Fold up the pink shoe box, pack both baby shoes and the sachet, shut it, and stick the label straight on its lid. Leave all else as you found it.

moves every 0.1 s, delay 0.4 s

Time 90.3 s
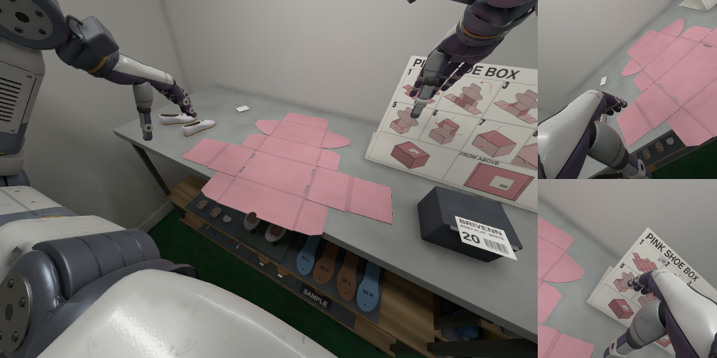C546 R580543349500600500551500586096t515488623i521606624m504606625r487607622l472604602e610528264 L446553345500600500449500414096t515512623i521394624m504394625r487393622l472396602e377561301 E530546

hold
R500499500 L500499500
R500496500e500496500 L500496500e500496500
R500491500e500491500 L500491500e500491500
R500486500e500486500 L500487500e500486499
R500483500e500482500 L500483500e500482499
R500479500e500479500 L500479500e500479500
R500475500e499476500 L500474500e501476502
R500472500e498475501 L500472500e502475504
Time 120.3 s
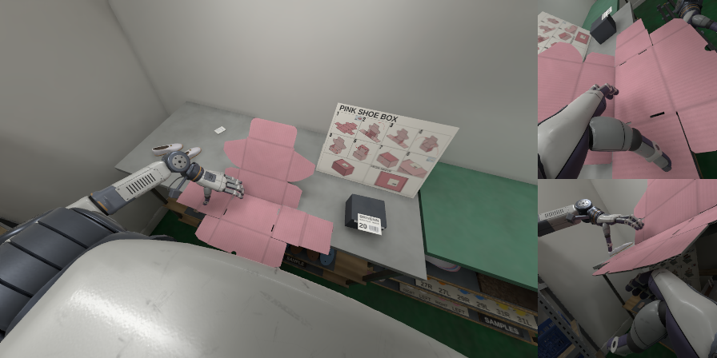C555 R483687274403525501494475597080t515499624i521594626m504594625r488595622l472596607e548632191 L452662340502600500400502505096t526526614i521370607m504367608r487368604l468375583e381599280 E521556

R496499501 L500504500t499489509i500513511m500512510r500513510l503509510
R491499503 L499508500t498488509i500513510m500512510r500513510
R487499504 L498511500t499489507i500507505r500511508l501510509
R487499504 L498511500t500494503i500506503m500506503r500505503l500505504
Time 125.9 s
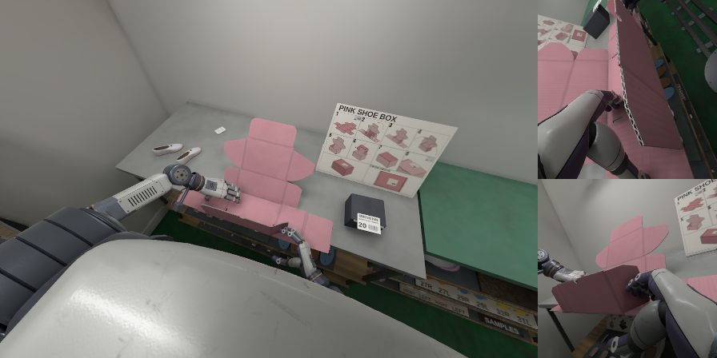C555 R509664295415534539526463589079t515499624i521593626m504594626r487595621l472596607e591626198 L452670341501599516400501505096t515518620i520389620m505388621r488385617l472388597e381601276 E521556

Ri500501500m500499501
hold
hold
hold
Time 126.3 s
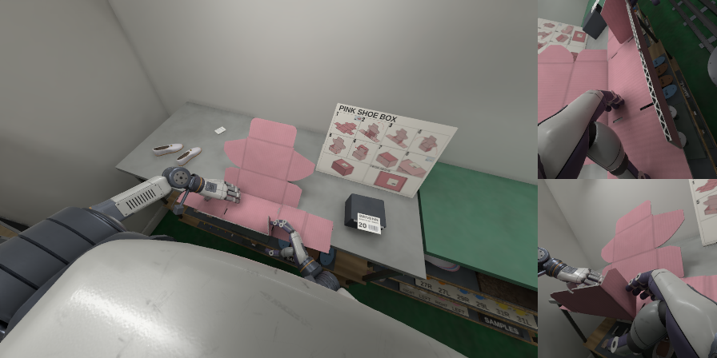C555 R502663301411534532522471593080t515499624i521594625m504595625r487595621l472596607e590628206 L452670341501598520400500505096t515518619i519388620m504388621r488385617l472388597e381600275 E521556

hold
R499502504i500499500
R499503505
hold
R500502504
Ri500499500
hold
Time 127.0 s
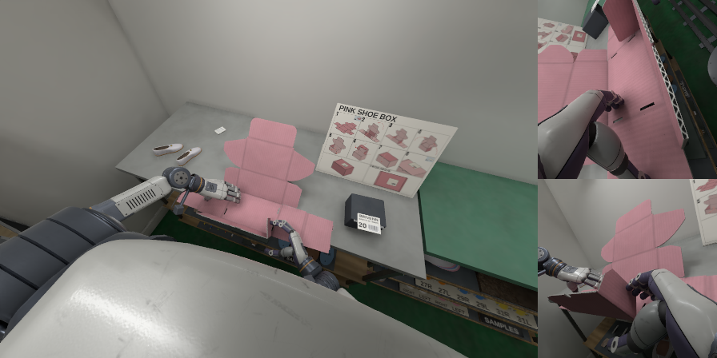C555 R502663301412534532522471593080t515499624i521595625m504594626r487595621l472596607e590629206 L452670341501598520400500505096t515518619i519388620m504388620r488385617l472388597e381600275 E521556

R500501503t500497500i500502500m500504499r500503500l500503499
R509500501498500500500t500487498i500511499m500516498r500515499l500512493
R522498498496500499500t500479494i501529489m500522493r500526491l500518488
R540495498492499498500t501473488i500536478m500527486r500531483l497524481
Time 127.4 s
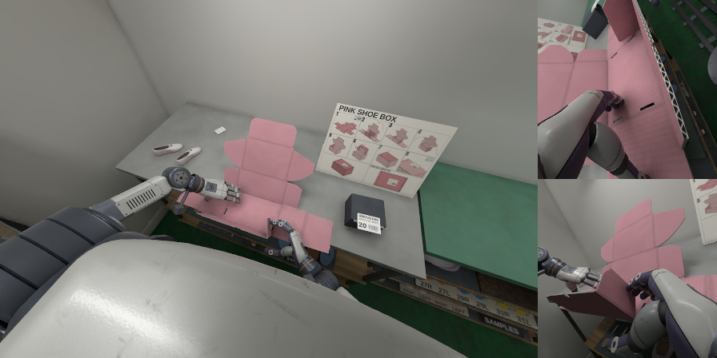C555 R502663301412534532522471593080t515499624i521595625m504594626r487595621l472596607e590629206 L452670341501598520400500505096t515518619i519387620m504388620r488385617l472388597e381600275 E521556

R553492501489498496500t501477485i500531476l497519484
R558490516486495491500t500485488i500512489m500511492
R555490533485492487500t499494493i500499500m500507495
R545491548487491486500t499498496l499504495e548464560
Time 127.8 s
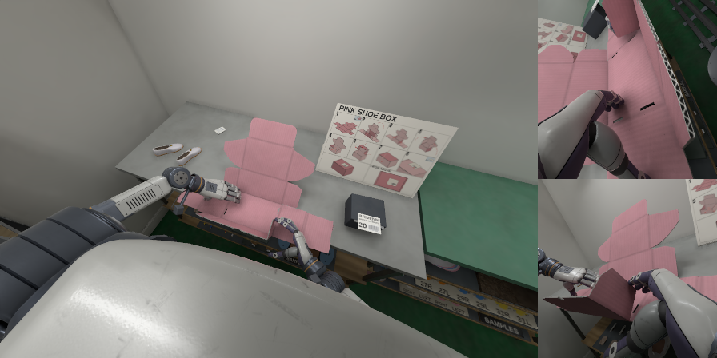C555 R510662300412537530521475594096t515479619i521621616m504616619r487620614l473611597e596625204 L452670341501598520400500505096t515518619i519387620m504388620r488385617l472388597e381600275 E521556

R536495553490491488500e538463569
R527498553493491490500t500499499e525466568
R519499552495492493500e511476559
R512500550497492495500i500499500e495494544
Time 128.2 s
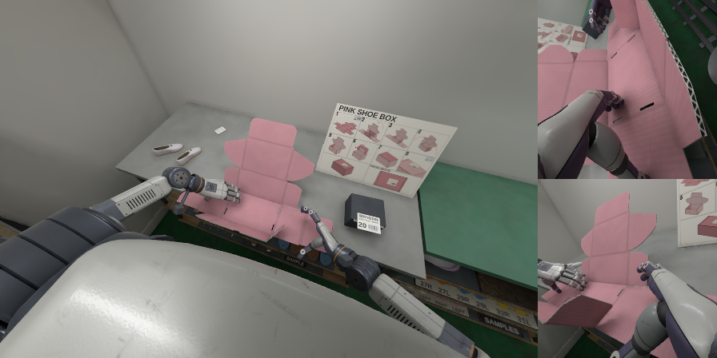C555 R531659308416553514511490599096t515464607i521631606m504629609r487631605l470623586e616612216 L452670341501598520400500505096t515518619i519387620m504388620r488385617l472388597e381600275 E521556

R496502542497493500500
R478505533497495505500
R468507516497497509500
R471506496498500510500
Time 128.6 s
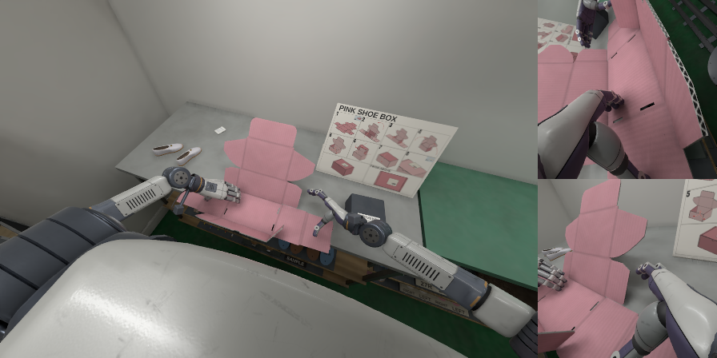C555 R538658324421562502500497600096t515463606i521630607m504630609r487631605l469625583e622602235 L452670341501598520400500505096t515518619i519387620m504388620r488385617l472388597e380600274 E521556

R478504483499502510500
R481503479499503511500
R482502481499502512500 L498515500
R482503483499502513500
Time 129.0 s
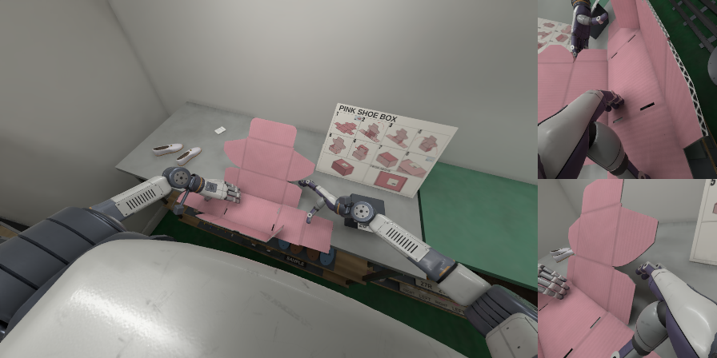C555 R531660333417556494493500600096t515463606i521629607m504630609r487631605l469625583e613609245 L452670341501598520400500505096t515518619i519387620m505388620r488385617l472388597e381600274 E521556

R483503485499502513500i500499501
R483504485499503514500
R483504487500506513500
R482504490500511511500i500499501
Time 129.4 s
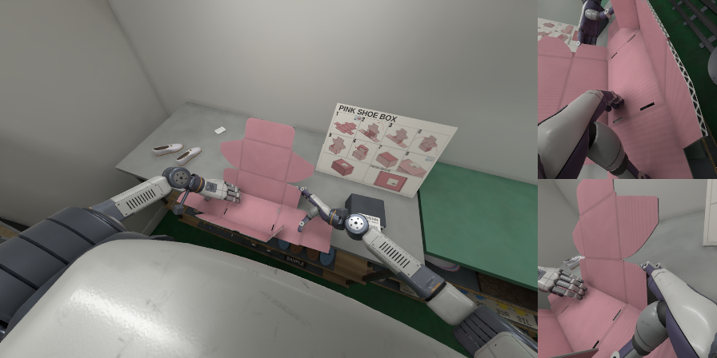C555 R523660325410543497496500600096t515463606i521630606m504630609r487631605l469625583e608616237 L452670341501598520400500505096t515518619i519387620m504388620r488385617l472388597e380600275 E521556

R481504494501515509500
R480503496501517507500
R480504498501517507500i500499501
R483504500500515506500
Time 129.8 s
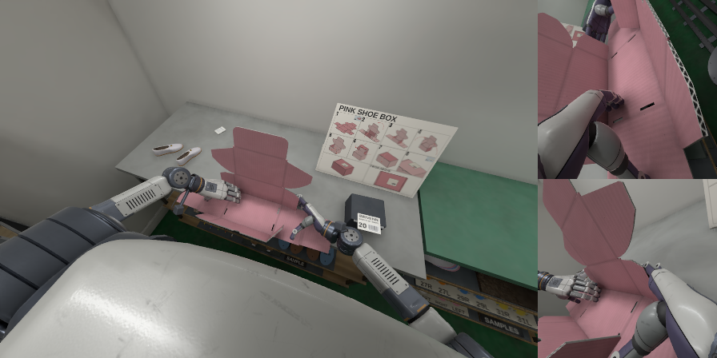C555 R516660319403525505505500600096t515463606i521630606m504630609r487631605l469625583e595627222 L452670341501598520400500505096t515518619i519387620m504388620r488385617l472388597e380600274 E521556

R488504502500511504500
R494503503i500499501
hold
hold
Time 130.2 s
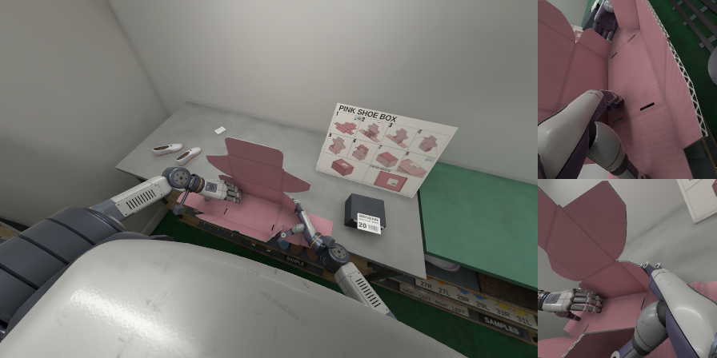C555 R509660317405515526527499596096t515463606i521630607m504630609r487631605l469625583e577634209 L452670341501598520400500505096t515518619i519387620m504388620r488385617l472388597e380600275 E521556

hold
R497501504499502501500
R495501506499505501500i499500500
R495505506500505501500
R496510505500503502500
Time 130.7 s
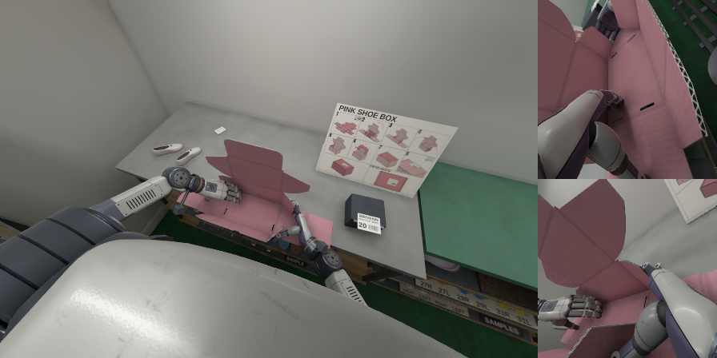C555 R508661318406514531531499595096t515463606i521629607m504630609r487631605l469625583e572634206 L452670341501598520400500505096t515518619i519387620m504388620r488385617l472388597e380600274 E521556

R497514504500501503500e479503499
R498518504t500501501e481503501
R498518504499500504500t499501501e483502501
hold
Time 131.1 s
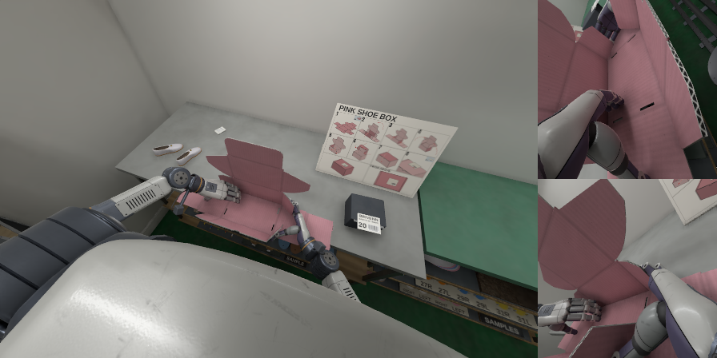C555 R507661319408514535536499593096t515463606i521629607m504630609r487631605l469625583e568635205 L452670341501598520400500505096t515518619i519387620m504388620r488385617l472388597e380600275 E521556

Rt498501501i500501500
Rt498501501
Rl499500499
Rt497502501
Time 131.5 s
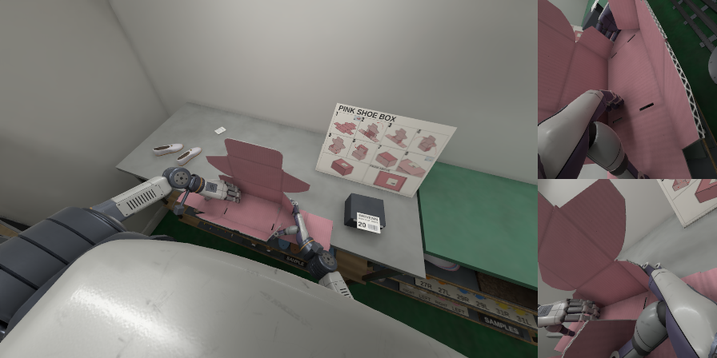C555 R507662320408514537537496593096t517463606i521630607m504630609r487631605l470625584e564635206 L452670342501598520400500505096t513518619i518387620m504388620r488385617l472388597e381601276 E521556

R499515504497500508500i501499500l498501499 L498513501
Ri501498501l498500499 L497502499t502500500i503500500r500499500
Rt499502502l498501498 L495490496497499502500t502503499i503498499m500496500r500498499l500499499
L491479496492493497500t501504498i502498499m501497499
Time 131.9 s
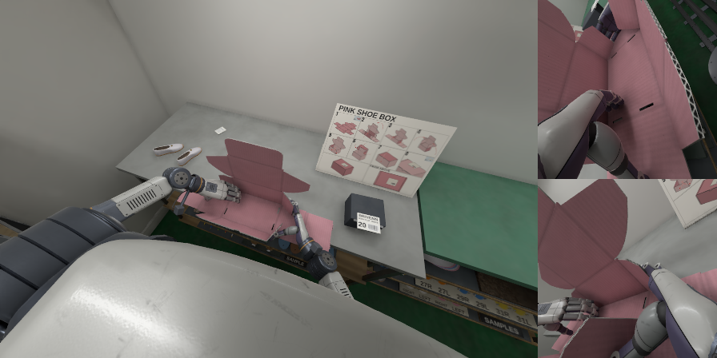C555 R507662320409516537537495593096t516463606i521631607m504630609r487631605l470625584e565635205 L452670342501598520400500505096t513518619i518387620m504388620r488385617l472388597e381601275 E521556

Rt500502502l497503497 L487472499486487491500m500498499e489485491
Rt500502502i499499500 L483477501480481486500l500499499
L481484502478479483500
Ri499500500 L480489503477477482500
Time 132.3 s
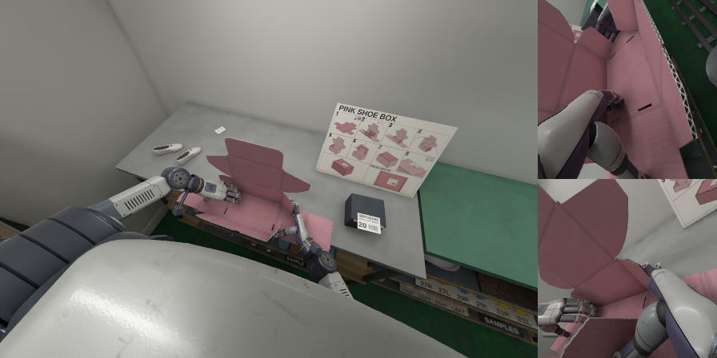C555 R507662319409517538538495593096t514463605i522630607m504630609r487631605l471623585e565635204 L451669339500598519400499505096t515519619i521387619m504386621r488384617l472388597e379599274 E521556

Rl497501498 L481491503477477482500
Rt500502502 L481492502477477482500
Rl497501498 L482494501477478482500
Rt500502502l496502497 L483498499477478482500
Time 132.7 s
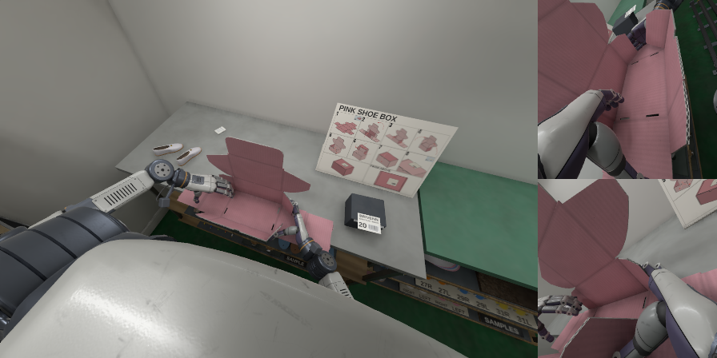C555 R507662319409517538537495593096t514464606i521629607m504630609r487631605l470625584e565635204 L446659338515599498403514481096t515522617i521385619m504384620r488383616l472387595e376595270 E521556

L485502498477478482500
L486506497477478482500
Rl496502497 L487508497476477482500e507509481
Rt501502502 L488509496476477481500e507508480
